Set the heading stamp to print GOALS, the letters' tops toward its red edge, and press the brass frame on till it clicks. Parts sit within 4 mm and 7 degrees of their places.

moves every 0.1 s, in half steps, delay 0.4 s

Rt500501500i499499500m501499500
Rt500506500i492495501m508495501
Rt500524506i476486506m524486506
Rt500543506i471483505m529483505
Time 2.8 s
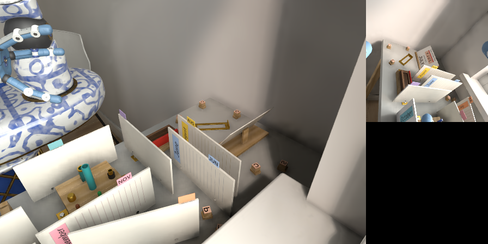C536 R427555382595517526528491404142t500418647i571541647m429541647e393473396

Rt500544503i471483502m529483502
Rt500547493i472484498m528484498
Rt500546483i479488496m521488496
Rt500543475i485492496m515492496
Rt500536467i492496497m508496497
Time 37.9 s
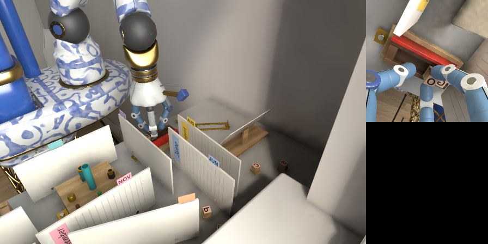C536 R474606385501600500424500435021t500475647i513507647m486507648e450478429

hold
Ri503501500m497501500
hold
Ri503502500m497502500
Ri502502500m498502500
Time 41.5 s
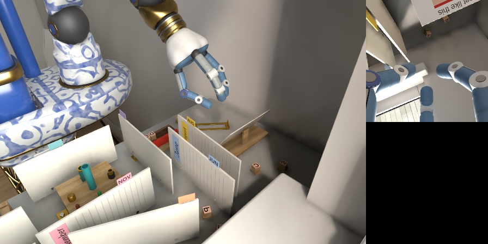C536 R514572367555572458581442506031t500475647i519511646m480511647e432471430

R550498479480436555500e543528456
R549502477487434556500
R552516478491432557500
R551540476495430555500
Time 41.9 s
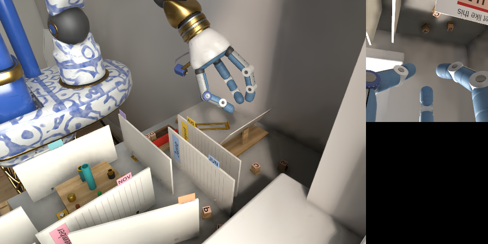C536 R525572363550578463579476556031t500475647i519511646m480511647e439474425

R549572477500428551500
R546592480502430546500
R540594483505440537500
R531578486506456528500
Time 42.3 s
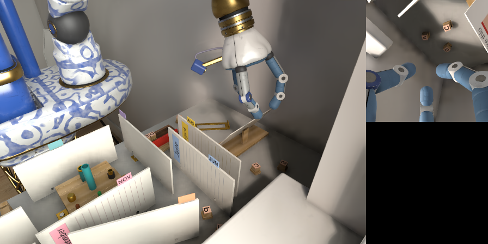C536 R536575358529592475544510589031t500475647i519511646m480511647e450483413

R518550491504474518500
R507524497503490507500
R502506499501498502500
hold
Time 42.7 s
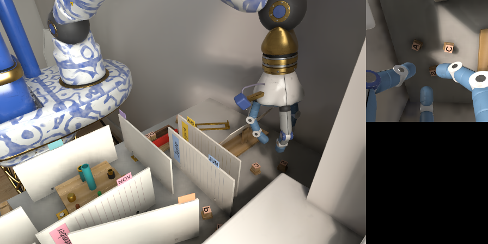C536 R544594354506599487493513599031t500475647i519511646m480511647e469507399

hold
hold
hold
R500500500t500495500i497498501m503499501
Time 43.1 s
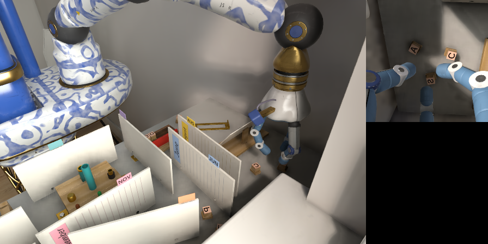C536 R545599354501599490484510598031t500475647i519511646m480511647e475519397

hold
Rt500495500
Rt500495500i497499500m503499500
Rt500496500i497499500m503499500
Ri497499500m502498500
Ri498498500m502498500
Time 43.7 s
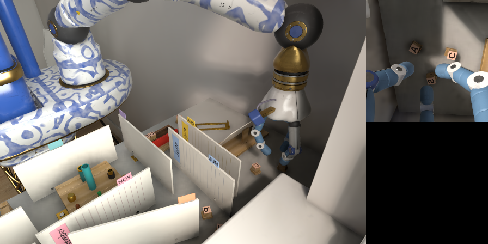C536 R546599354501599490485510598031t500472647i518510647m482511647e475519397

Ri498498500m502498500
Ri497498500m503499500
Rm503499500
Ri497498500m503498500
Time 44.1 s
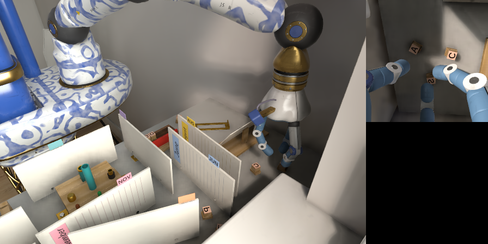C536 R546599354501599490485510598029t500466647i514508647m485509648e475519397

Ri497498499m503498499
Rm504498499
R499502496500498500500
R498508490
R499522481500498500500
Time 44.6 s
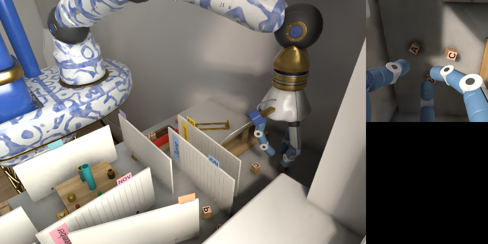C536 R546599354501599490485510598025t500466647i511506648m488507648e475519397

R500534477500496500500
R500532483
R499520492
hold
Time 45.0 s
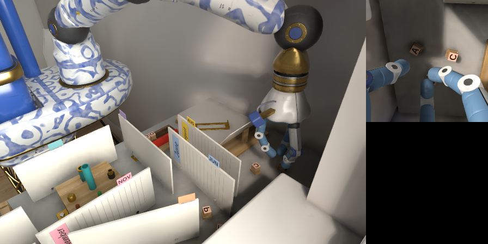C536 R545600353501599490484510598020t500466647i509505647m491505647e475519397

hold
R500500500
hold
R500502500
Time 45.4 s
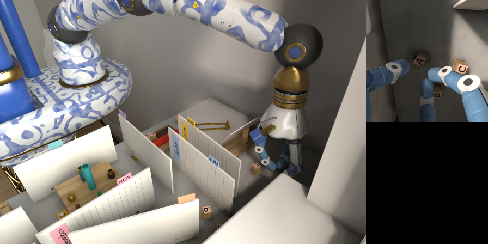C536 R545606349501599490482510598020t500467647i509505647m492505647e476525395

R501514497
R501526497
R500534496
R500532496
R501526497
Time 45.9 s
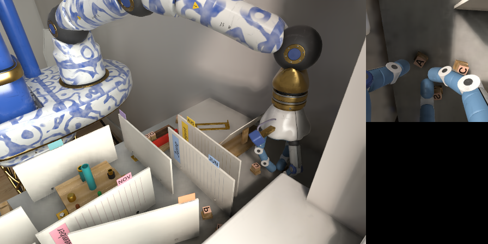C536 R545606349501599490482510598020t500467647i509505647m492505647e476525395

R502516499
R500508500
hold
hold
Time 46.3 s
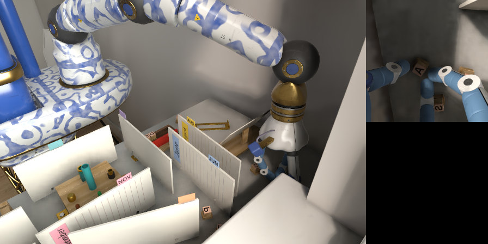C536 R545613348501599490482510598020t500467647i509505647m492505647e477529394

hold
Rt500504501i494497497m505496497
hold
Rt500505501i494497497m506497497
